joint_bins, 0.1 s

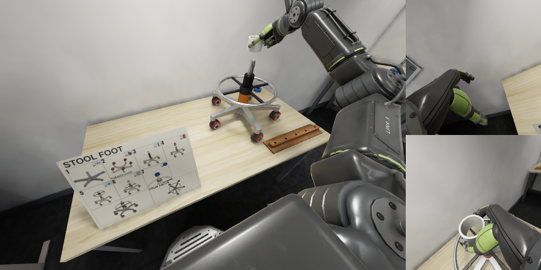R joints 104 65 -78 63 73 -58 75, 638 -541 458, 63 39 -67, 51 -86 -2, 61, tips 15 12 124, 24 90 128, 6 86 125, -10 42 56, -22 42 51. L joints 97 76 -60 121 60 -84 52, 478 356 462, 41 9 -91, -89 -18 -42, 96, tips 15 8 124, 24 -102 125, 7 -102 125, -10 -40 66, -22 -39 60. Torso joints 364. Base. Head -25 48. Camera 93 -34 631, 61 -28 -74, -42 -91 0

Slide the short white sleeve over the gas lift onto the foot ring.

122 128 127 126 122 138 138 122 128 128 128 128 128 128 128 128 128 128 128 128 128 128 128 128 128 128 128 128 128 128 253 128 128 128 128 128 128 128 128 128 128 128 128 128 128 128 128 128 128 128 128 128
